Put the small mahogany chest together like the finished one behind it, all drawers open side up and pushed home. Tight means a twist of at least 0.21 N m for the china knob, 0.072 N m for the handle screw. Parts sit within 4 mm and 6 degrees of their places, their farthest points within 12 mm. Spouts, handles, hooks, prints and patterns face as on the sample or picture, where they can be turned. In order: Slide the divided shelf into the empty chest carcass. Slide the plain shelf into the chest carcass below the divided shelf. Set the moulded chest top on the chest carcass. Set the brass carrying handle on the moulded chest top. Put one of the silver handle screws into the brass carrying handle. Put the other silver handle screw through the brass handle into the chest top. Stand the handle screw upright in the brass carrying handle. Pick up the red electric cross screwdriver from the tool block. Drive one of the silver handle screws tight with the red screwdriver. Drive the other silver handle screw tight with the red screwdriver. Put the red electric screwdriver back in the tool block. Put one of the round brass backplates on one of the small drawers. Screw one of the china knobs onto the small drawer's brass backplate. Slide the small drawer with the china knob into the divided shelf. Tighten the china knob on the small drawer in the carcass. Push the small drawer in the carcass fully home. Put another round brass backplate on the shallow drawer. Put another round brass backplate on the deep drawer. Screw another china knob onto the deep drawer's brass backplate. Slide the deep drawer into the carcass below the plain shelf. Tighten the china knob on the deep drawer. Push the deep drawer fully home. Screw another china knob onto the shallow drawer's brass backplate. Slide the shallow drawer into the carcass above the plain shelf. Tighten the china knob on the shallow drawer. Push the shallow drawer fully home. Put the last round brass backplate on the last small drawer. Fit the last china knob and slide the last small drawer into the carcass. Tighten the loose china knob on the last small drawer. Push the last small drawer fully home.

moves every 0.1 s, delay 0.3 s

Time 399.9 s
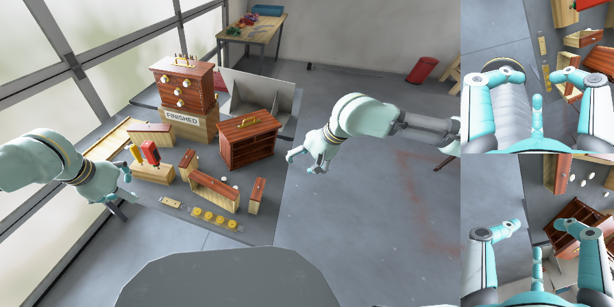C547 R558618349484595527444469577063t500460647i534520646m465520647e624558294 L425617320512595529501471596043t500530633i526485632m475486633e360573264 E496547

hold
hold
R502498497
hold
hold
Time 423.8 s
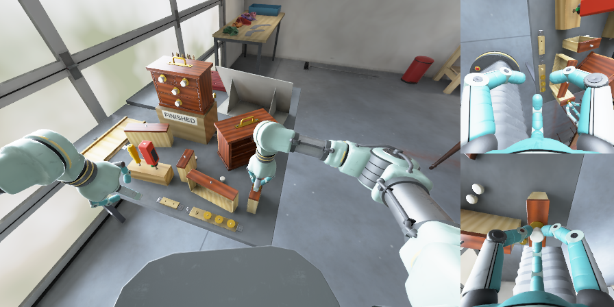C547 R525649347497600501565503424017t500483645i514508645m486508645e590588314 L427618319512595529487472595044t500530633i525485632m474485633e363576264 E496547

R501500499497571501500e500495502
R501501499497571501500
R501501499498572501500
R501501498498572500500
R501501498497571500500
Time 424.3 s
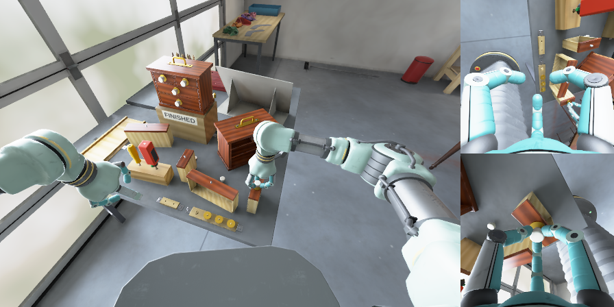C547 R525649347497600501473500404017t500484645i514508645m486508645e590585315 L427618319512595529487472595044t500530633i525485632m474485633e363576264 E496547

R501501498497571501500
R501501498497571501500
R501501498498571501500
R501501498498571501500
R501501498498571501500
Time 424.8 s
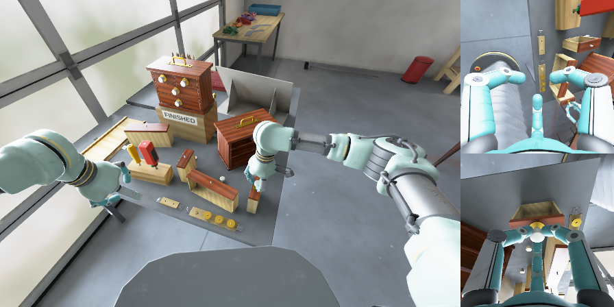C547 R525649347497600501404497473017t500484645i514508645m486508645e591581316 L427618319512595529487472595044t500530633i525485632m474485633e363576264 E496547

R501501498497572501500
R500501498497572501500e498496502
R500501498497571501500
R500501498498571501500
R501501498498571501500
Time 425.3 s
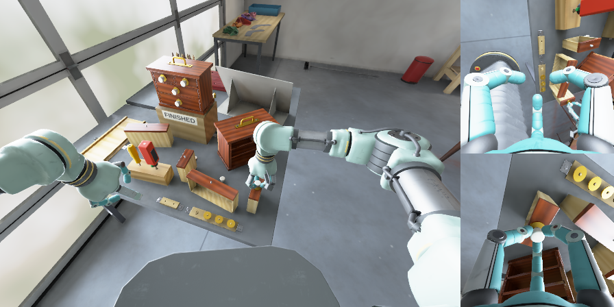C547 R525649347497600501427497568017t500484645i514508645m486508645e590576318 L427618319512595529487472595044t500530633i525485632m474485633e363576264 E496547

R500501498498571501500
R500501498498571501500
R500501498498571501500
R501501498497572501500
R501501498498568502500
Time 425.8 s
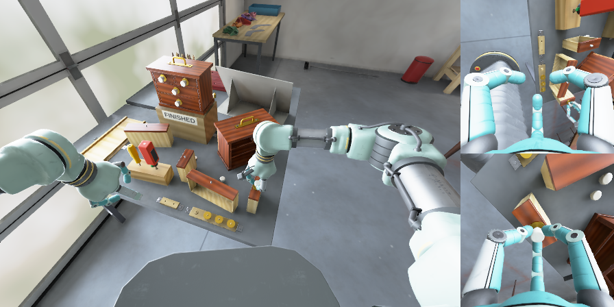C547 R525649347497600501509499600017t500484645i514508645m486508645e590573319 L427618319512595529487472595044t500530633i525485632m474485633e363576264 E496547

R501500498498549501500
R501499498
hold
R500499498500503501500
hold
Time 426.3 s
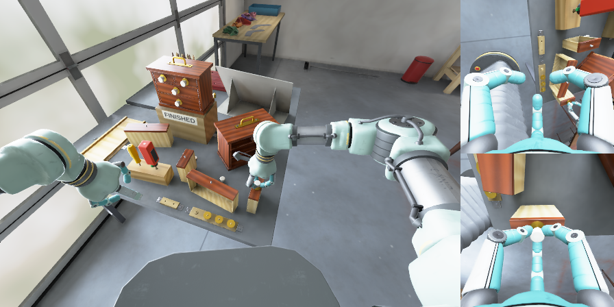C547 R525649347497600501584502555017t500484645i514508645m486508645e589569320 L427618319512595529487472595044t500530633i525485632m474485633e363576264 E496547

hold
R501499499
hold
Rt500515493i482488489m518488489
Rt500501500i499500500m501500500
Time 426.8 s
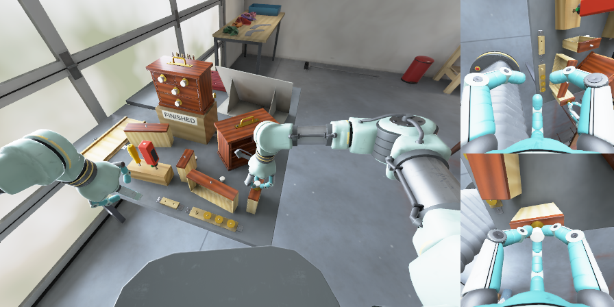C547 R525648347496600501586503551020t500482646i516509646m485509646e589569320 L427618319512595529487472595044t500530633i525485632m474485633e363576264 E496547

Rt500499500i501501500m499501500
Rt500498500i502501500m498501500
Rt500497499i502501499m497501499
Rt500497500i503501500m497502500
Rt500497499i502501500
Rt500498500i502502500m497502500
Rt500498501i502502501m497501501
Rt500498501i502502501m498501501
Rt500498501i502501501m498501501
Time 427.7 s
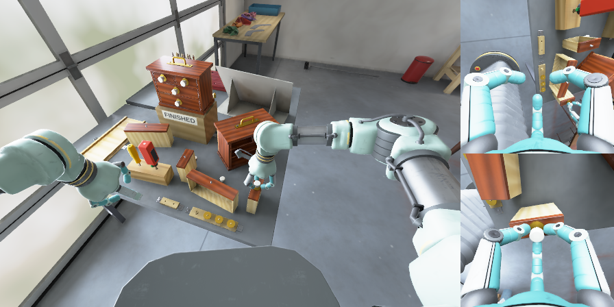C547 R525649347496600501586503551028t500478645i519510645m481511646e590569319 L427618319512595529487472595044t500530633i525485632m474485633e363576264 E496547

hold
R501499499500489499500
R500498499501471499500
R500498499501454498500
R499497498501444499500
R500498498501441498500e497511499
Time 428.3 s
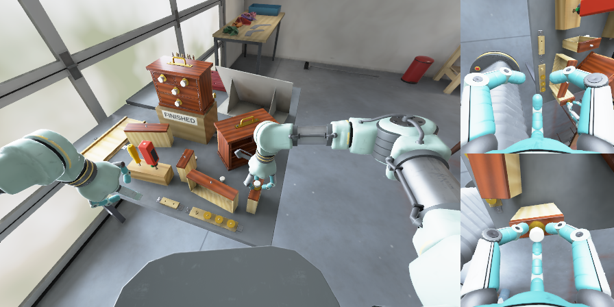C547 R525649347497600500580502560034t500475647i521512646m478512647e589569320 L427618319512595529487472595044t500530633i525485632m474485633e363576264 E496547

R500498499501440499500
R501499499501440499500
R501499500501440499500
R501499499500441499500
R501499499500441499500
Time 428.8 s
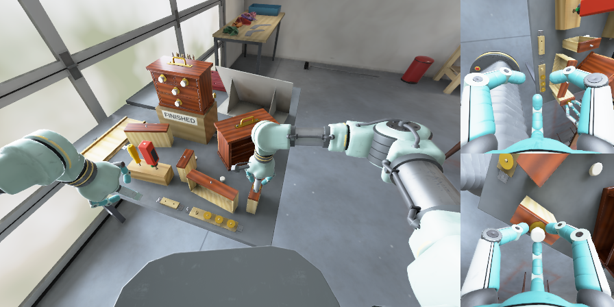C547 R525648347499600500509500600034t500475647i521512646m478512647e589573319 L427618319512595529487472595044t500530633i525485632m474485633e363576264 E496547

R501499499500440499500
R501499499500440500500
R500499499500440500500
R501499499500440500500
R501498499501440500500
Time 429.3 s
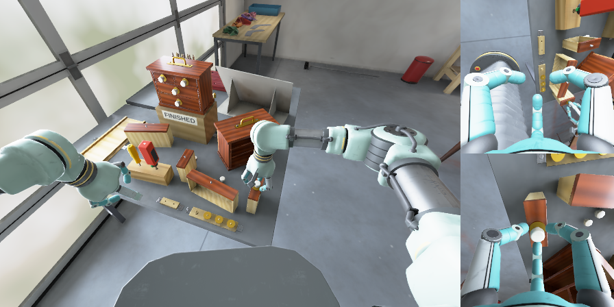C547 R525648347500600500430500572034t500475647i521512646m478512647e588576319 L427618319512595529487472595044t500530633i525485632m474485633e363576264 E496547

R501499499500440500500
R501499499500451500500e499511497
R501499499500469500500
hold
hold
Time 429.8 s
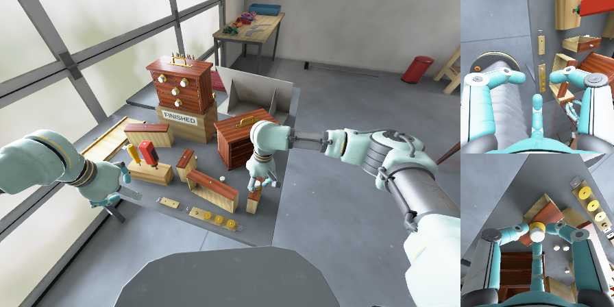C547 R525649347500600500400500490034t500475647i521512646m478512647e588579318 L427618319512595529487472595044t500530633i525485632m474485633e363576264 E496547

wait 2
Rt500508500i493496500m507496500
Rt500503499i496498499m504498499
Rt500514494i482490491m518490491
Rt500505500i496498500m504498500
Rt500499500i500500501m500500501
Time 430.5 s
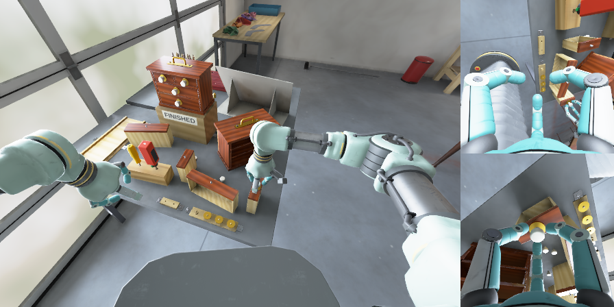C547 R525649347500600500401500484027t500479647i518511647m481511647e588581317 L427618319512595529487472595044t500530633i525485632m474485633e363576264 E496547

R501498498t500512494i484491491m516491491
Rt500524485i470482476m531482476
Rt500530481i465479468m536480468
Rt500529481i466480469
Rm534480470
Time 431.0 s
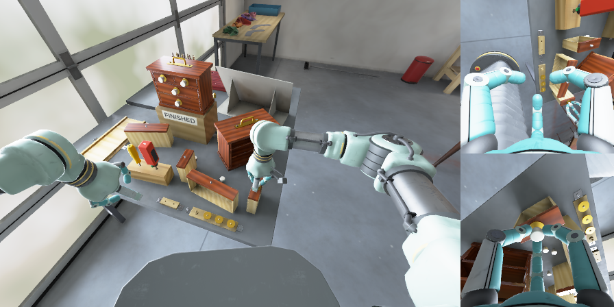C547 R525649347500600500401500484018t500482645i514508645m485508645e589581317 L427618319512595529487472595044t500530633i525485632m474485633e363576264 E496547

Rt500528482
hold
R501499499
hold
hold
hold
